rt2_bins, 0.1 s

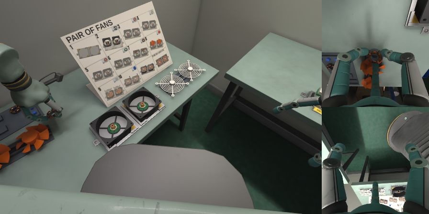R 297 -355 195, 0 0 -100, -24 97 0, 142, tips 0 -82 147, 71 41 147, -71 41 147. L 358 422 86, 0 1 -100, -17 -99 -1, 36, tips 0 24 146, 24 -13 147, -23 -13 147. Base. Camera 96 6 543, 57 5 -82, 8 -100 0

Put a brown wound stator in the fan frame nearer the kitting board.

0 128 128 128 128 128 128 0 128 128 128 128 128 128 128 128 128 128 110 128 128 128 128 218 128 128 128 128 128 128 128 128 128 128 128 128
